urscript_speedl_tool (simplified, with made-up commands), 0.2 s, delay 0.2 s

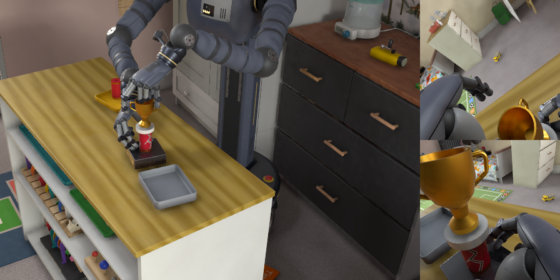R -171 908 1419, 53 68 -51, -63 -9 -77, 52, tips 15 13 125, 24 80 125, 6 80 126, -10 40 67, -21 39 60. L -160 759 1368, -8 99 -10, 82 13 56, 83, tips 15 2 125, 24 -96 126, 7 -96 126, -10 -40 66, -21 -39 59. Camera 960, 2 53 85, 100 -4 0

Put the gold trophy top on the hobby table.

right: speedl(in_tool([0.000, 0.000, 0.000, 0.00, 0.00, 0.00]), a=5)
right: rq_move(99)
right: set_thumb([0.000, 0.000, 0.000])
right: set_index([0.000, 0.000, 0.000])
right: set_middle([0.000, 0.000, 0.000])
right: set_ring([0.000, 0.000, 0.000])
right: set_little([0.000, 0.000, 0.000])
left: speedl(in_tool([0.096, -0.010, 0.009, -0.22, 0.10, 0.60]), a=5)
left: rq_move(34)
left: set_thumb([0.000, -0.005, 0.000])
left: set_index([0.000, 0.012, 0.000])
left: set_middle([0.000, 0.013, 0.000])
left: set_ring([0.000, 0.000, 0.000])
left: set_little([0.000, 0.000, 0.000])
